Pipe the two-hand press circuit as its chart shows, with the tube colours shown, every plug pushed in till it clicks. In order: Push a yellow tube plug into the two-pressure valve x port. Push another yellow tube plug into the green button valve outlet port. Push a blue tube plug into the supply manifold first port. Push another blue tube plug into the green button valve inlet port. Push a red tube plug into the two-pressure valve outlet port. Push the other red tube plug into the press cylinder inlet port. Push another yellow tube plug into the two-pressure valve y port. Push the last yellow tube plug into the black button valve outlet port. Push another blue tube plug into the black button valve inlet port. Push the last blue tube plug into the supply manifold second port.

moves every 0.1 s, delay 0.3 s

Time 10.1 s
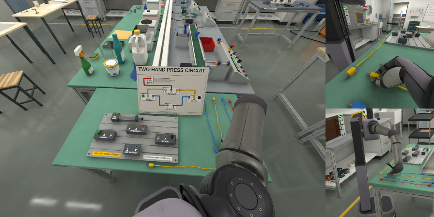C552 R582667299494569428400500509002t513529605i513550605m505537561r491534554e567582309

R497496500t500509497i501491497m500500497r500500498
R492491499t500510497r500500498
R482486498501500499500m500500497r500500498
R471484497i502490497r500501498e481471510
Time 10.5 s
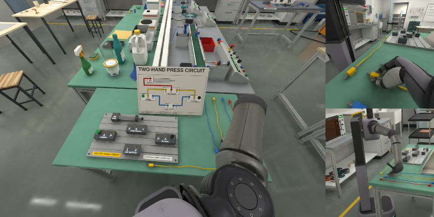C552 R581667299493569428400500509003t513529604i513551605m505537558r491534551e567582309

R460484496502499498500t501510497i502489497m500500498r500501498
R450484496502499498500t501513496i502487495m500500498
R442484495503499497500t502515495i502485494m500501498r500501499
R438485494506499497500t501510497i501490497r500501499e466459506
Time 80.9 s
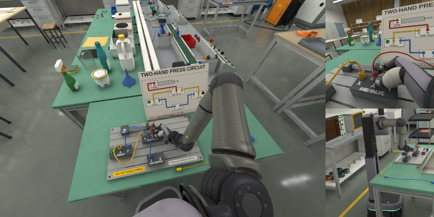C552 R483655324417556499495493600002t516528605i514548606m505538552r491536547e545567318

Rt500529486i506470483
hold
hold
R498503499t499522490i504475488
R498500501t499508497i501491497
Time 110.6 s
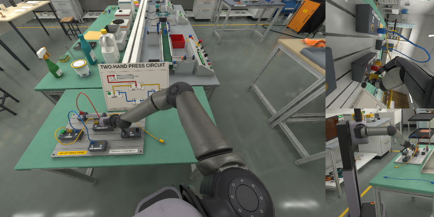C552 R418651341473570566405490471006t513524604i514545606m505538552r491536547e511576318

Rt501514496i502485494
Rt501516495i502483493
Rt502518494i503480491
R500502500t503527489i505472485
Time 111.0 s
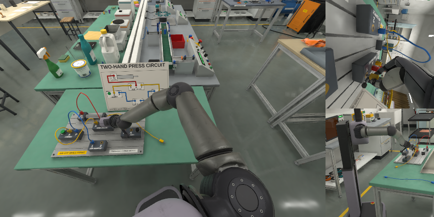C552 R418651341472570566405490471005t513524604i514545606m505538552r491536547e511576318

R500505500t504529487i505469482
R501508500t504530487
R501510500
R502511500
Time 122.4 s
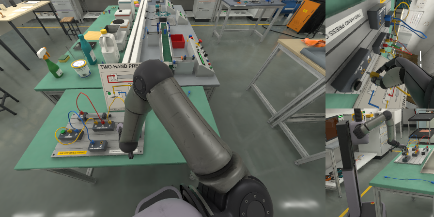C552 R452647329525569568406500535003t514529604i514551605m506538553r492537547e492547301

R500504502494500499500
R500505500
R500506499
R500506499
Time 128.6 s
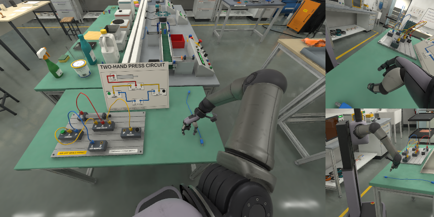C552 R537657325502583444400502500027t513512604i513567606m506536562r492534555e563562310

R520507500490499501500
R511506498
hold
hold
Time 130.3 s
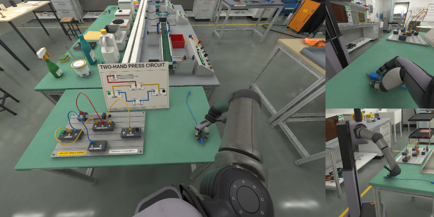C552 R551667319502570428400500498011t513521604i513553606m506536562r492534555e562579312

Rt500504500i501493499
Rt500503499i501495498
Rt500510497i501489495m500500498r500500499
Rt501515495i502485493m500500497r500500497
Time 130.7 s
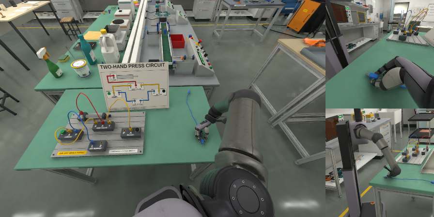C552 R552667319502570428400500498005t513524605i514547606m506536562r492534555e562579312

Rt500510497i501491497
Rt500508498i501494498m500500497
Rm500500497r500500498
Rt501507498r500500498
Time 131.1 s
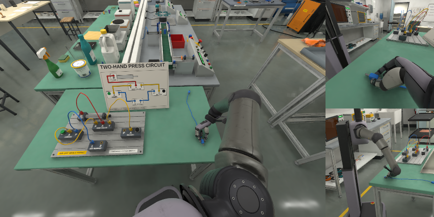C552 R552667319502570428400500498004t513524604i514546605m506536560r492534553e562579312

R497496498t501508498i502491497m500500497r500500498
R493491497t501509498r500500498
R486485493503501499500m500500497r500501498
R477480490507501499500r500501498
R467477485512501498500i501490496m500501498e508453490
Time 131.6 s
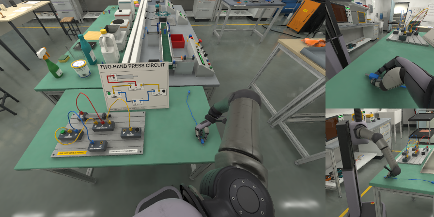C552 R551667318502570428400500498004t513525604i514547606m506536556r492534550e563577312

R457476482516502498500r500501499e506447486
R449476480519503497500t501510497r500501499
R444476480520504496500t502513496i502488495
R441477481520504496500t502515495i502486494r500501499
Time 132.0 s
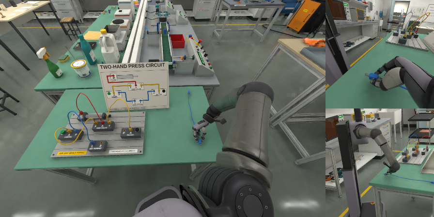C552 R543661315503576435400502499005t513525604i514546606m506537553r492535548e565562309

R439479482520504496500t502516495i502484493
R438480484520504496500t502518494i503482492
R438481486520504495500t502520492i502480490
R438483488520504495500t504520493i500480490
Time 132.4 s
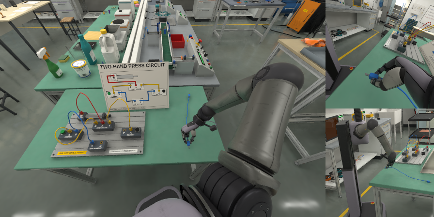C552 R524653310504589455400507504004t513525604i514546605m506537553r492536547e564547303

R437484491519504495500
R437486494519503496500
R436487497520503497500
R435488501520504497500
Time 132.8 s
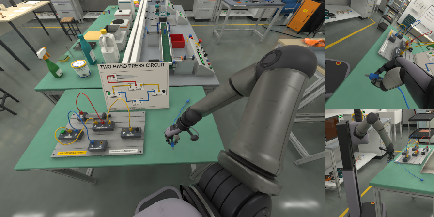C552 R502647306509597477401511511004t512525604i514546605m506537553r492536547e554538303

R436489504521504498500e437490502
R438490507521504499500e436493497
R441492510522504499500e437496493
R446494513522504499500e438498488
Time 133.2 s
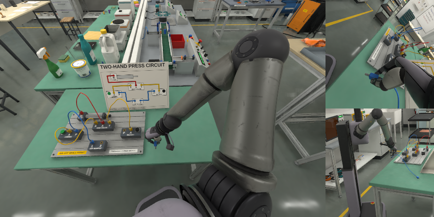C552 R481643306513599499403513518004t513525604i514546605m506537553r492536547e534532305

R451496515522504499500e441501485
R457498517522504499500e445505483
R462500519522503499500e449508482
R466502521522503499500i504481491e452512482
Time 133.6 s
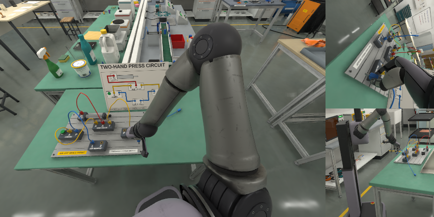C552 R462641312516596524404510525004t513525604i514546605m506537553r492536547e512531301

R470504523522503498500e457517485
R474507523521503497500t503519493i503483492e465524493
R479511523520503496500t503516494i503485493e472530501
R484513520517502497500t503518493i503483492e480532507
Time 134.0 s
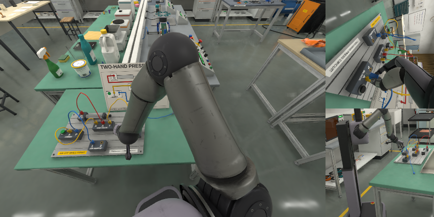C552 R449641319520586547405504531004t513525604i514546605m506537553r492536547e495535295

R490515514512501498500t502516494i502484493e487530510
R495513508t502518494i502482492e494521509
R499507503503500500500t501512497i501489496
Rt501508498i502492497m500501499
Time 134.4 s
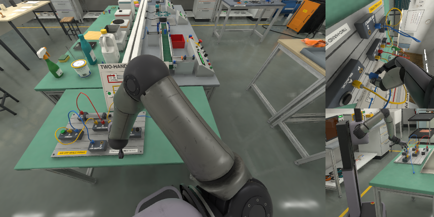C552 R442644328525573564406501535004t514525604i515546605m506537553r492536547e488545296

Ri501491497
hold
Rt500509498
hold
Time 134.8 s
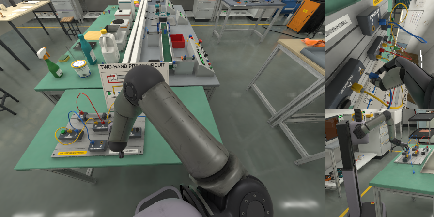C552 R442647329525570567406500535005t514525604i514547606m506538552r492536547e487548298

hold
hold
hold
hold
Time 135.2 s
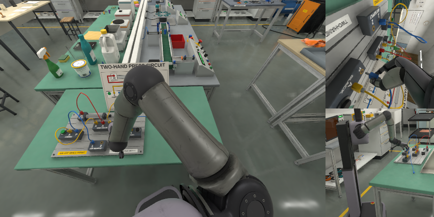C552 R442647329525570567406500535005t515525604i513547606m506538552r492536547e487548298

hold
R499502500498500498500e502502503
R498504501496500495500e504504505
R498506502494500493500e505505507
R499506501493500494500t499509497e505505507
R499506500495500496500e503505505
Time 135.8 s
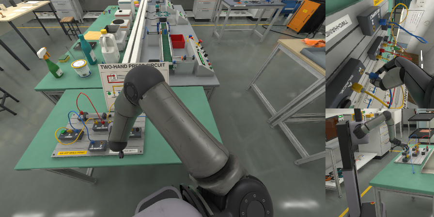C552 R442647330527571565406503535005t515525604i513547606m506538552r492536547e487548299

R499506499e501505503
R499506499e499506502
R500505499
R500504499
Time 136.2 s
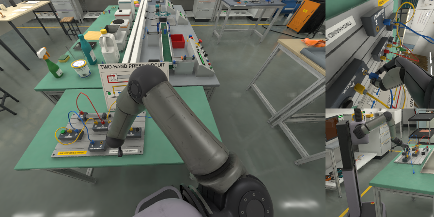C552 R441650330531573561407510535005t514525604i513547606m506538552r492536547e489550300

Rt501510498i502489496
Rt501512497i502487495
Rt503514496i503485494
Rt503516495i503483493
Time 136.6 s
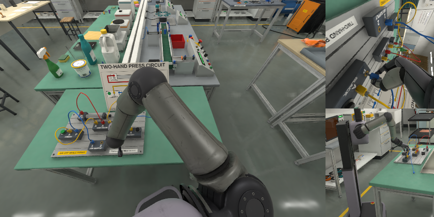C552 R441651330531573561407510535005t512525604i513547606m506538552r492536547e488551301

Rt504517494i504481491
R501502499t504519493i502479489
Rt504518493
Ri504480491
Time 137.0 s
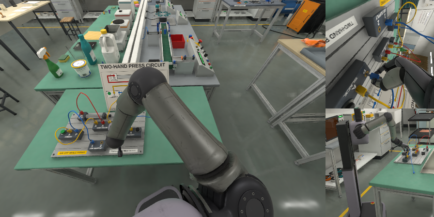C552 R441651330531573561407510535004t512527604i515547606m506538552r492536547e488551301

hold
hold
R501497499
R501493499
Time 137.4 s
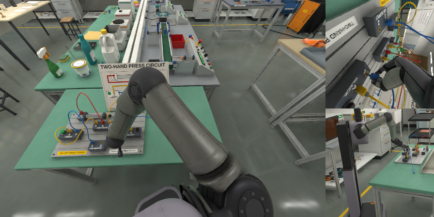C552 R441651330531573561407510535004t511526603i513547606m506538552r492536547e488551301

R501489500
R500489500t504513496i503485494
R500492499t503507498i502490496
hold
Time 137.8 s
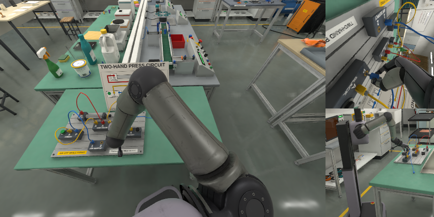C552 R441649330531573561407510535004t512526604i513547606m506538552r492536547e489550300

Rt501508498i500490496
hold
hold
hold
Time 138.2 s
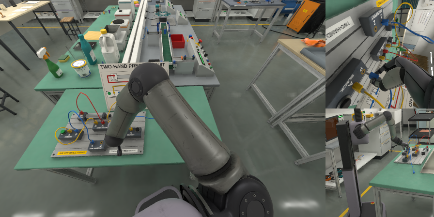C552 R441647330531573561407510535005t514525604i514546605m506538552r492536547e489548300

R500501499503500499500
R500503499506500499500
R500505499508500499500e491512499
R500506498509500499500e493515502
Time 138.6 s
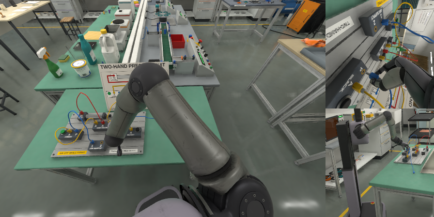C552 R441647330531573561407510535005t514524604i514546605m506538552r492536547e489548300

R500506498e497515505
R500506498e500512506
R500505499
R500505500501500500500
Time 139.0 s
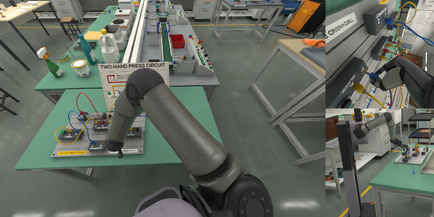C552 R441650330532566568407508536005t514524604i514546605m506538552r492536547e487552300

R500504500
hold
R500501499
Rt500512497i502489496
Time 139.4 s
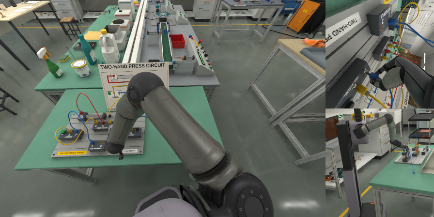C552 R441652330532565569407508536005t514524604i514546605m506538552r492536547e487555301

Rt500514496i502487495
Rt501516495i503485494
Rt501517494i503483492
R501502499t503525489i504474486m500499501
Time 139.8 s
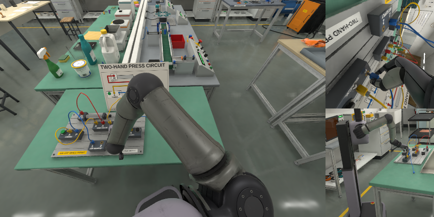C552 R441652330532565569407508536005t513525604i513547605m506538552r492536547e486555301

R502505499t503527488i502471483
R503508499t504528487i503470483
R503510499
R503511499t506528487
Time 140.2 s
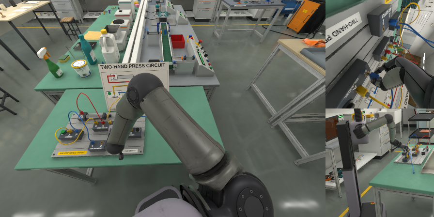C552 R441652330532565569407507536003t512527604i515547605m506538553r492536547e486556301

R503511499499500500500
R504511499
R504510499
R504510499t506527488
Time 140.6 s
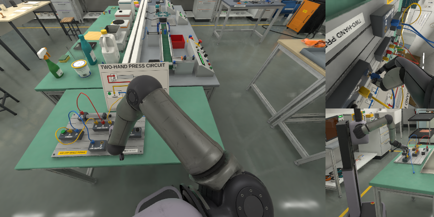C552 R441654330531565569407507536002t510527603i513547606m506537553r492536547e486557302

R505509499
hold
R505508500
hold
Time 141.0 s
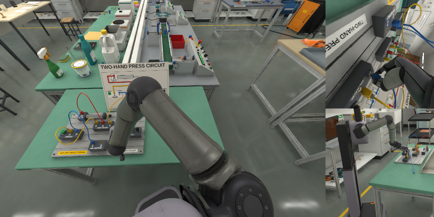C552 R442655330531565569407506536002t507528603i513548606m506537553r492536547e486558302

hold
R502503501t504514496i503483493
R500499502t501500500i500499500
R499498502t500498500i500501500
R499497502t500498500i500503500
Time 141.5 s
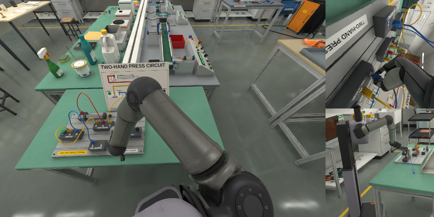C552 R442655330531565569407506536002t507528603i513548606m506537553r492536547e486558302

R500494501t500497499i500503499
R500489499t501494500i499509499m500500502r500499502
R501485498t504494501i499507500m500499504r500499504
R502482498t505497502i500504500r500499504
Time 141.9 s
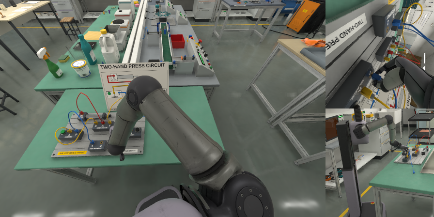C552 R441654330532566568407507536007t507524603i513551606m506537553r492536547e486557301

R502486499t504502501m500500506r500499505
Rr500499504
Rt501502500m499500504r500499504
hold
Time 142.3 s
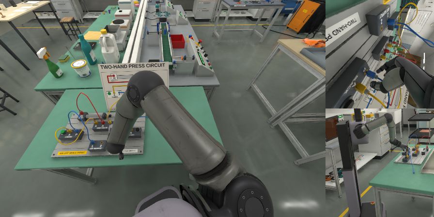C552 R442649329531566568407507536014t511520604i513557606m506536558r492535551e487552301

Rm500500502
Rm500500501
R500500498t501505500i500494500
hold
Ri500494500
R500500498t500504500i501493500
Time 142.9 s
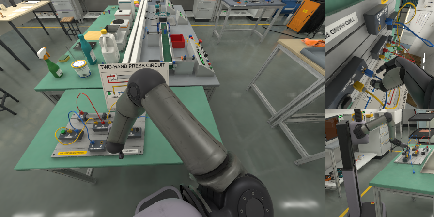C552 R442648329532566568407507536012t512522604i513557606m505536562r492534555e488552300

Rt500504500i501493500
Rt500504500i501493499
Rt500504500i500497499
Rt500503499i501494498
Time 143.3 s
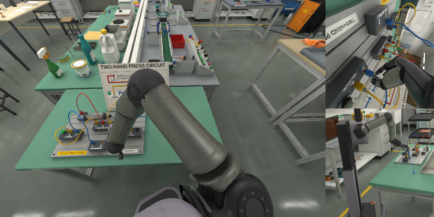C552 R442649329532566568407507536003t513528604i513549606m505536562r492534555e487552300

Rt501508497i502489496m500500498r500500499
Rt502513495i503484494m500500497r500500497
Rt501513495i502484493
Rt500507498i500490497m500500497
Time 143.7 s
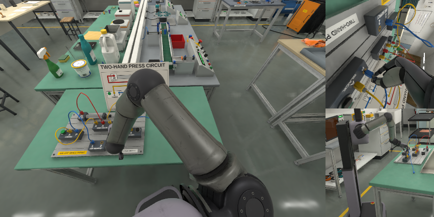C552 R442649329532566568407507536000t513529605i514547606m505536562r492534555e487552300

Rt500505499i496493498r500500498
Rm500500498
R502502501t501503499i499494497r500501498
R502504502t502505499i501493497r500501499
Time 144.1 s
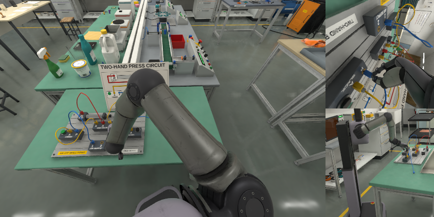C552 R442648329531566568407507536000t512534603i518542605m505536558r492534552e487552301

R503507502
R503509502t502505499i501493498
R504511501t503506498i502492497
R504513502t503507497i502490496m500501499r500500499e501511505
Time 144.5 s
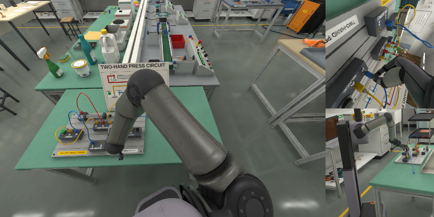C552 R442649329531566569407507536000t511534603i514541605m505536557r492535550e487552301

R504514502t503509497i502489495m500501498
R505515502t503510497i502488495r500501498
Rt503511496i502487494m500500498
R507511502m500500498r500501498
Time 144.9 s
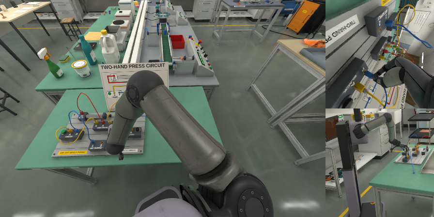C552 R442649329531565570407506536000t511534603i515541605m505537556r492535550e487554302

Rt504506498i502491496r500500499
Rt503503499i501492497m500500501r500499501
R506509504r500499502
Rm500500503
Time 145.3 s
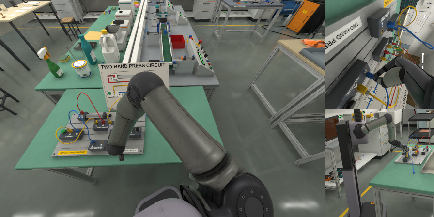C552 R442650329531565569407506535000t510535603i514542605m505537554r492536548e487554302

Rr500500502
hold
Ri501492497
R505505504t502496501i500501500m500499501r500499501
R503502505t502481503i499518502m500499504r500499503
R502500505t501470502i498527501m500500505r500499504
R501499505t501473500i499532499m500500504r500500504
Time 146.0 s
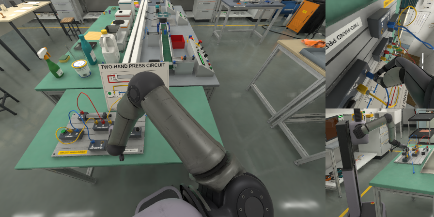C552 R442651329531565569407506535000t511534603i514543605m505537557r492535551e487554302

R498497501t500483499i500524497
R497496495i500511498m500500501r500500501
R496495491i500503500
R495493488i500499501
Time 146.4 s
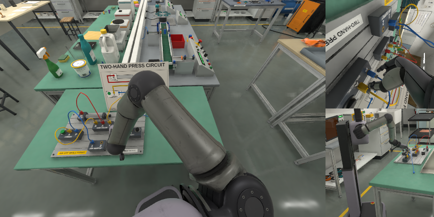C552 R442650329531566568407507536034t513507605i512571606m505537562r492534555e487554301

R496489487
R500486485499500500500i500499500
R510481484496500500500
R522478485492501500500
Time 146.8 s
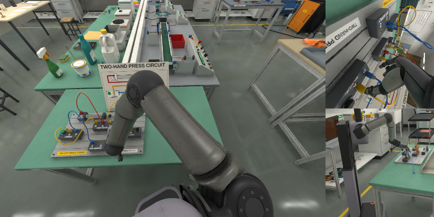C552 R441649326531566568407507536042t512502605i513577605m505537562r492534555e486552300

R538480493489505501500
R551485503488510501500e544475514
R559492514488515501500e550482518
R560497522489517502500
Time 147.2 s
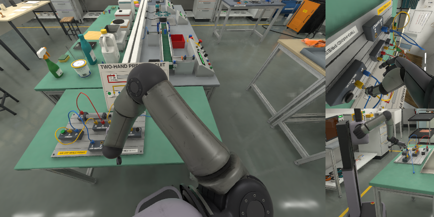C552 R445642321532570564407509536042t512502605i513577605m505537562r492534555e493544300

R560501528492518502500
R559504532494518503500
R557506535496518503500e546502513
R556507537498518504500e546506512
